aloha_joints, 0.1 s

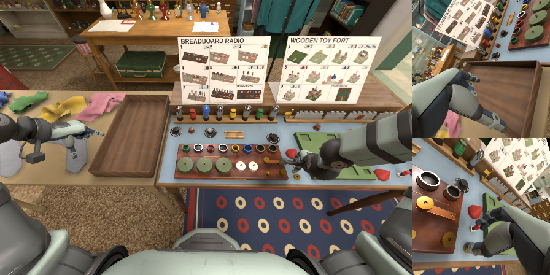R joints 144 27 -4 136 26 34 11, 403 -341 843, 0 1 -100, 86 -51 0, 37, tips 13 15 105, 20 65 106, 5 64 105, -8 33 56. L joints 150 11 -58 116 -62 -19 -54, 402 386 976, 0 0 -100, -86 50 0, 61, tips 12 11 103, 13 -89 104, 5 -36 62, -9 -34 55. Torso joints 670. Base. Camera 125 1 1397, 59 1 -80, 2 -100 0
[2.622, 0.192, -1.021, 2.029, -1.084, -0.323, -0.947, 0.76, 0.012, 0.011, 0.103, 0.013, -0.089, 0.104, 0.005, -0.036, 0.062, -0.009, -0.034, 0.055, 2.511, 0.475, -0.062, 2.381, 0.453, 0.588, 0.201, 0.46, 0.013, 0.015, 0.105, 0.020, 0.065, 0.106, 0.005, 0.064, 0.105, -0.008, 0.033, 0.056, 0.670, 0.000, 0.000, 0.000]

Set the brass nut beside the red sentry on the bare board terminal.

[2.620, 0.191, -1.020, 2.030, -1.083, -0.321, -0.948, 0.76, 0.012, 0.011, 0.103, 0.013, -0.090, 0.104, 0.005, -0.036, 0.062, -0.009, -0.034, 0.055, 2.620, 0.612, -0.288, 2.358, 0.078, 0.531, -0.441, 0.46, 0.013, 0.015, 0.105, 0.020, 0.065, 0.105, 0.005, 0.065, 0.105, -0.008, 0.033, 0.055, 0.671, 0.000, 0.000, 0.000]
